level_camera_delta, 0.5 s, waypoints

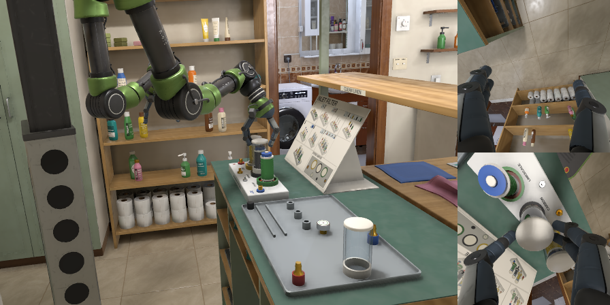R 92 333 1354, -5 100 2, -92 -5 38, 57, tips 0 -37 145, 12 38 147, -12 37 147. L -299 295 1683, 10 98 16, -98 7 19, 126, tips 0 75 145, 12 -74 147, -12 -74 147. Base. Camera 1345, -1 26 97, 100 5 0

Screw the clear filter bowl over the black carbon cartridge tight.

R499500501501375499501t500500500i500499500m500501500 L500500500500500500500 B500500500
